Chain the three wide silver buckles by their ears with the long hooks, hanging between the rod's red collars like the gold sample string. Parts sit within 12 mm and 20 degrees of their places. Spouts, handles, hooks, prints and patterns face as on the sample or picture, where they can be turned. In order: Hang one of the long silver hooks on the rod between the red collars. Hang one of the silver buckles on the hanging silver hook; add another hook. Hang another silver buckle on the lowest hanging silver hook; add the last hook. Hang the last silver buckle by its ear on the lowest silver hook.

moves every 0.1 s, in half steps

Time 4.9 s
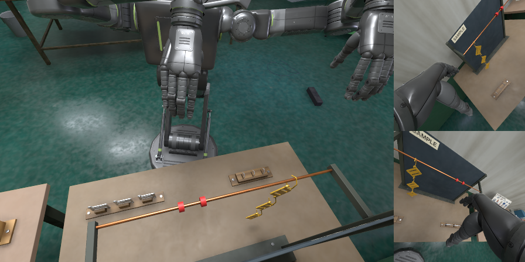C553 R497577335500600500490500401096t515488623i521606624m504606625r487607622l472604602e421541373 L588570346500600500510500599096t515512623i521394624m504394625r487393622l472396602e622567424

R497498501 L497498501
Rm500498500
Ri498500500m500481499r500489501l500498501
Ri496500500m500456485r500458494l502476507
Ri495500500m502445462r502437467l506446496
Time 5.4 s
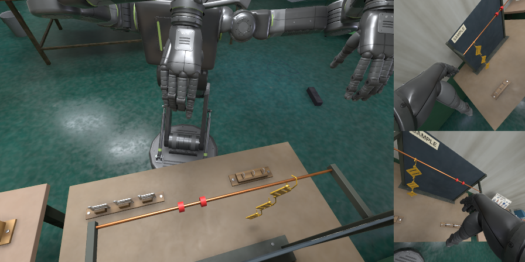C553 R497577335500600500490500401086t515488623i518605624m504572617r487577620l473589608e421541373 L588570346500600500510500599096t515512623i521394624m504394625r487393622l472396602e622567424

Rm502459456r503449447l507439468
Ri498500500m502482469r502477457l505461455
Rl501488464
Rm500499494r500500496l500500486
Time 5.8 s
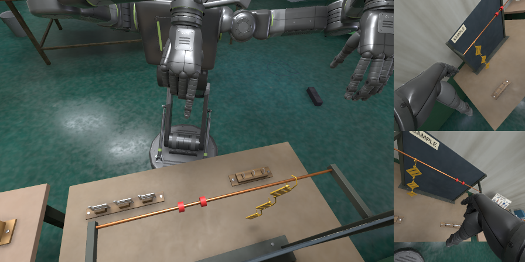C553 R497577335500600500490500401072t515488623i516605624m506543579r490540571l478538564e421541373 L588570346500600500510500599096t515512623i521394624m504394625r487393622l472396602e622567424

Rm500500495r500500498l501500497
Rr500500498l501500498 B500498503
Rr500500498 B500493511
Rr500500498 B501485522
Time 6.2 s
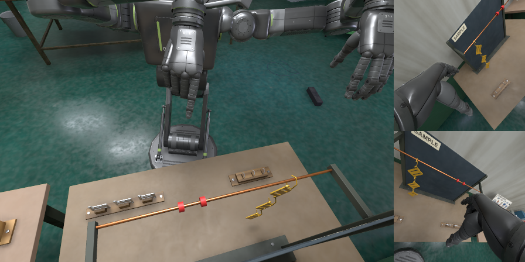C553 R498577336500600500491500400072t515488623i516605624m506544574r490540569l479538561e421541373 L589571348499600500508500600096t515512623i521394624m504394625r487393622l472396602e621567426

Rr500500498l500501499 B502477534
Rr500500498 B502470544
Rl500501499 B503464554
Rr500501499 B504458563
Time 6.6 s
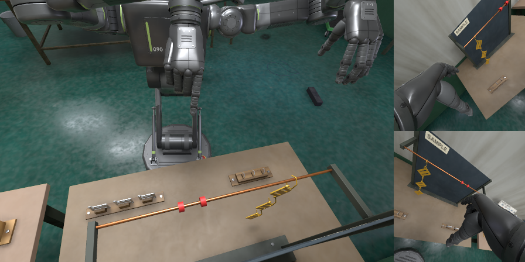C553 R498577338500600500505500400072t515488623i516605624m506544574r490540567l479539560e418541366 L586570362500600500495500600096t515512623i521394624m504394625r487393622l472396602e611566442

B505453571
B505449577
B505446581
B506445582
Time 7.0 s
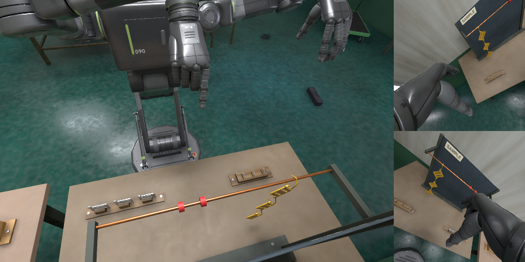C553 R500577343500600500526500404072t515488623i515605624m506544574r490540566l479539560e416541352 L581570385500600500474500596096t515512623i521394624m504394625r487393622l472396602e588567468

B506444584
B506444584
B506446582
B506448578
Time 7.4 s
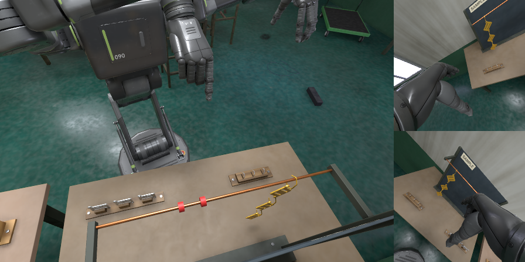C553 R500576348500600500548500412072t515488623i515605624m506544574r490540566l479539560e417541337 L569570408500600500452500588096t515512623i521394624m504394625r487393622l472396602e557567490

B505452572
B504456566
B503462557
B503469547
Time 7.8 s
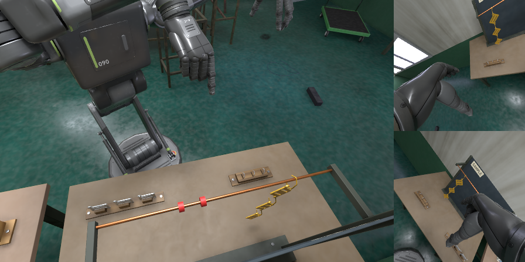C553 R500577351500600500563500422072t515488623i515605624m506544574r490540566l479539560e420541326 L557570423500600500437500578096t515512623i521394624m504394625r487393622l472396602e529568502

B502475537
B501482527
B500490515
hold
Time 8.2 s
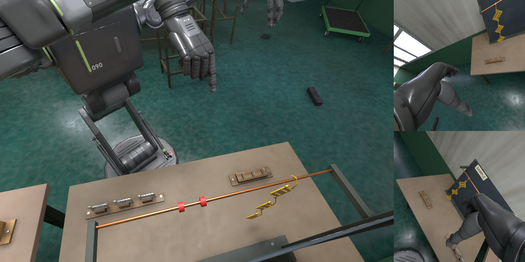C553 R500577352500600500568500427072t515488623i515605624m506544574r490540566l479539560e423541321 L552570428500600500432500573096t515512623i521394624m504394625r487393622l472396602e516568505

hold
hold
hold
hold
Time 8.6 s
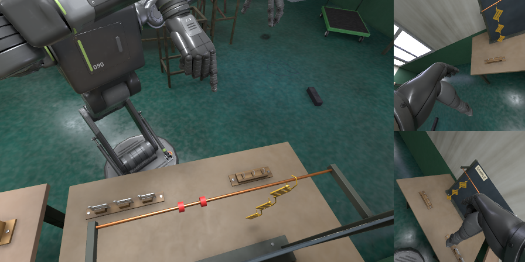C553 R501577353500600500568500427072t515488623i515605624m506544574r490540566l479539560e422541321 L553570428500600500432500573096t515512623i521394624m504394625r487393622l472396602e516567506

R495498496 L495496496
R498504499 L499504497
R500516500e506516502 L501516498e503522499
R500532500e507532498 L501532498e503536497
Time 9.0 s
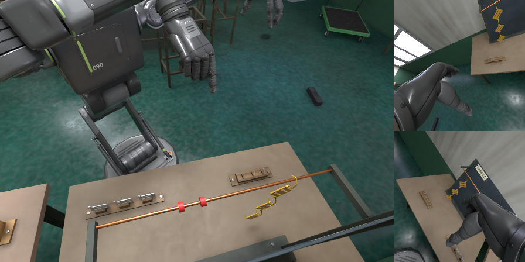C553 R501579353500600500568500427072t515488623i515605624m506544574r490540566l479539560e422542321 L553572428500600500432500573096t515512623i521394624m504394625r487393622l472396602e516569505

R499546497e508546494 L499544497e506552496
R499554496e509550493 L499552497502500501500e512568489
R499560496502500501500e512554491 L499558496e518582485
R499560497e513556492 L499560496e521584484
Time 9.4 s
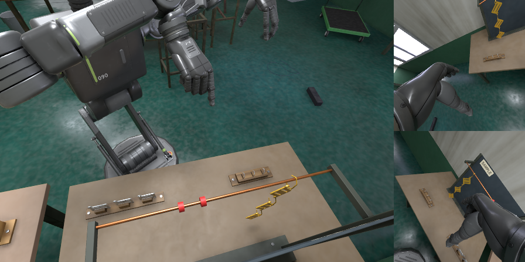C553 R501590352499600501568501427072t515488623i515605624m506544574r490540566l479539560e424551319 L553583428499600500432499573096t515512623i521394624m504394625r487393622l472396602e518580504

R499552497e513554492 L501552498e518578485
R499548497e513550492 L498546499e516572484
R498544499e513548492 L498542499e516566484
R498540499e513544494 L497540497e516562484
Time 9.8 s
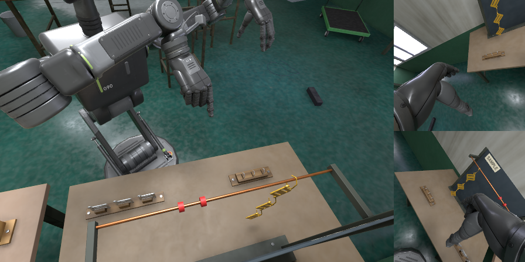C553 R501599352499600501568501427072t515488623i515605624m506544574r490540566l479539560e426561316 L553593427499600500432499573096t515512623i521394624m504394625r487393622l472396602e521595501

R498542499e515546493 L499542497e517566483
R498550499e516552491 L498548499e521576478
R498552499e519556490 L498550499e524582474
R498546499e516552491 L498546499e521574476
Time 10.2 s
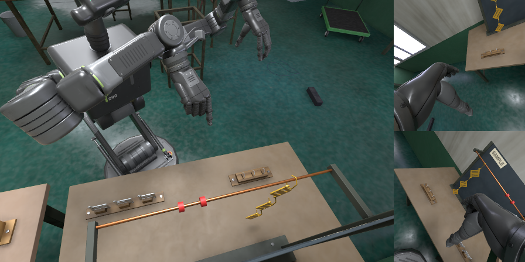C553 R501609352499600501568501427072t515488623i515605624m506544574r490540566l479539560e428571314 L553602427499600501432499573096t515512623i521394624m504394625r487393622l472396602e525608497

R497544501e516550491 L496544499e521572476
R496544501e518552491 L496544501e521572478
R495544502e519554490 L495544502e521570478
R495536502e518550491 L495536502e514558484
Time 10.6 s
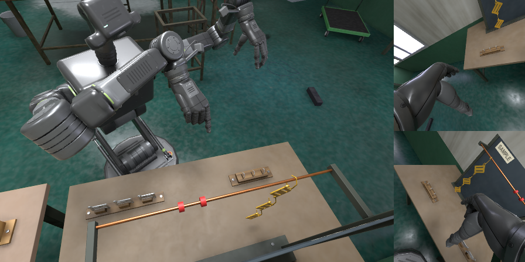C553 R501618352499600501568501427072t515488623i515605624m506544574r490540566l479539560e431581312 L553611427499600500432499573096t515512623i521394624m504394625r487393622l472396602e529622493

R495522502498500499500e514536496 L495522502e510540491
R492508504e509520499 L492506504498500499500e505522493
R492496504 Le503512497
L495496502
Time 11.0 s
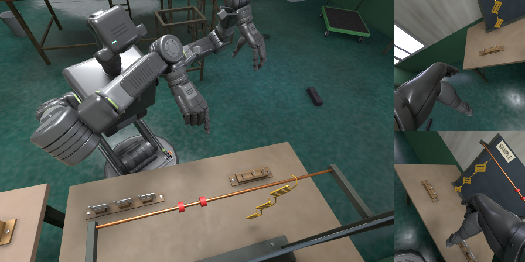C553 R500619353500600500568500427072t515488623i515605624m506544574r490540566l479539560e433585311 L552613428500600499432500573096t515512623i521394624m504394625r487393622l472396602e530626492

hold
hold
hold
R495504496509504503500t500504501i500497501e494496498
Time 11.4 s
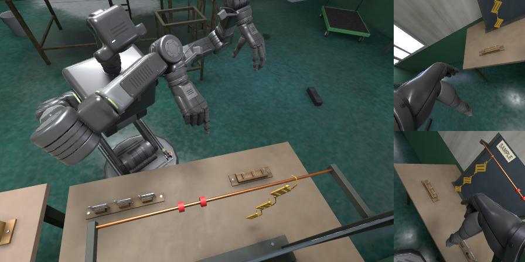C553 R501619353499600500568501427072t515488623i516605624m506544574r490540566l479539560e433586311 L553613428499600500432500573096t515512623i521394624m504394625r487393622l472396602e530627492

R489508494519510507500t500509501i500491501e481488493
R481514489535518514500t500511501i500489501e469484487
R473520486550524522500t500513500i500488500e464488481
R472524484561530526500t500512500i500487500e473512469
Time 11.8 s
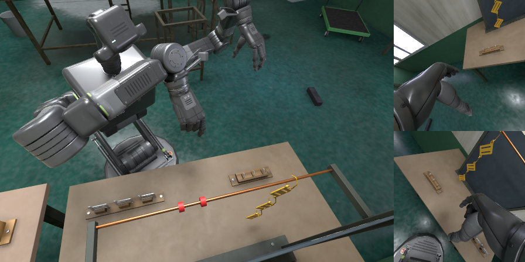C553 R497623352490596526557526422050t515502624i516591625m506544574r490540566l479539560e428583309 L553613428500600500432500573096t515512623i521394624m504394625r487393622l472396602e530627492

R472526484567534528500t500513500i500487500e479538457
R475528487566536530500t500514500i500487500e493562453
R478528490565538531500t500513500i500488500e493566455
R482528496565538531500t500510500i500488500
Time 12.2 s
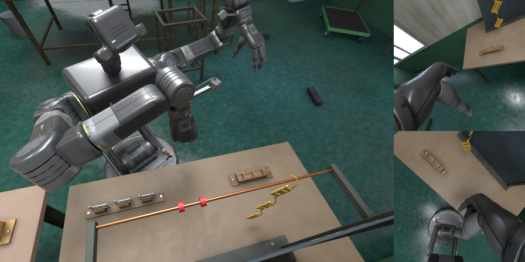C553 R493627351485573566530567432026t515518624i516575625m506544574r490540566l479539560e424592300 L553613428499600500432500573096t515512623i521394624m504394625r487393622l472396602e530627491

R486526497565538531500t500509500i500489500
R490524499564538529500t500508500i500489500
R496524501564540529500t500509500i499496500
R501524504564542529500t500506500i500495500
